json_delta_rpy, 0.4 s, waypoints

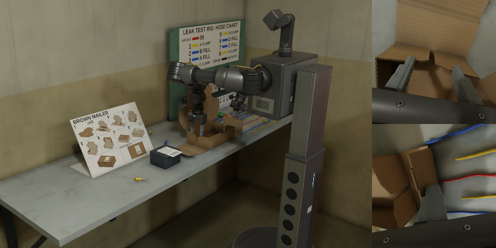R 482 -213 873, 9 39 -92, 1 -92 -39, 0. L 477 142 887, 1 0 -100, 100 0 1, 60. Base. Camera -911 1780 1721, 63 -70 -34, -74 -67 1

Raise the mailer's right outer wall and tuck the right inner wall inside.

{"right": {"position": {"x": 4.5, "y": 13.2, "z": -23.3}, "rotation": {"roll": 0.8, "pitch": -4.5, "yaw": -0.7}, "grip": 0.01}, "left": {"position": {"x": 2.2, "y": 2.2, "z": -12.9}, "rotation": {"roll": 0.1, "pitch": 0.8, "yaw": 0.2}, "grip": 0.56}}
